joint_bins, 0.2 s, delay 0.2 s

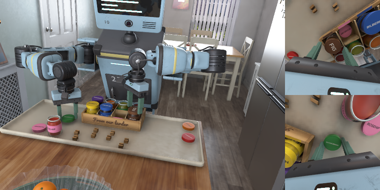R joints 124 41 -91 108 -86 91 -150, 487 -174 929, 0 0 -100, 61 -79 0, 53. L joints 139 32 -96 111 107 -88 33, 443 107 998, 0 0 -100, -71 -71 0, 68. Torso joints 377. Base. Camera 1264 258 1409, -91 -14 -39, -18 98 7

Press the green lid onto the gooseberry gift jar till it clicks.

140 118 138 124 143 142 136 97 127 150 132 130 126 118 97 157 128 128 128 128
